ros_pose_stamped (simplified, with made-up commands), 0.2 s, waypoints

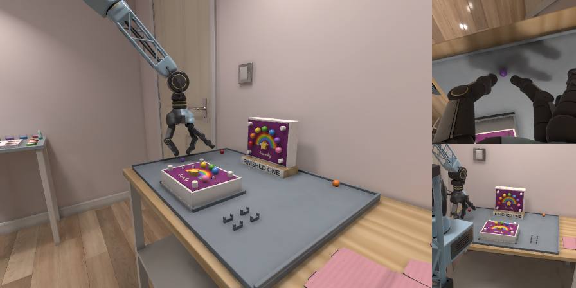R 726 285 66, 2 0 -100, 100 -5 2, 27, tips 0 -26 176, 30 124 157, 0 24 178, -30 125 157. Camera 521 -548 280, 39 90 -22, 92 -40 -1
pose: {position: {x: 0.7263, y: 0.2846, z: 0.0663}, orientation: {x: 0.723, y: 0.691, z: 0.006, w: 0.009}}
gripper: {position: 0.0275}
thumb: {thumb_x: 0.0000, thumb_y: -0.0265, thumb_z: 0.1765}
index: {index_x: 0.0303, index_y: 0.1242, index_z: 0.1569}
middle: {middle_x: 0.0000, middle_y: 0.0243, middle_z: 0.1783}
ring: {ring_x: -0.0303, ring_y: 0.1248, ring_z: 0.1569}

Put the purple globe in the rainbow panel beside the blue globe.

pose: {position: {x: 0.7262, y: 0.2838, z: 0.0611}, orientation: {x: 0.723, y: 0.691, z: 0.006, w: 0.008}}
gripper: {position: 0.0277}
thumb: {thumb_x: 0.0000, thumb_y: -0.0266, thumb_z: 0.1764}
index: {index_x: 0.0303, index_y: 0.1241, index_z: 0.1570}
middle: {middle_x: 0.0000, middle_y: 0.0244, middle_z: 0.1783}
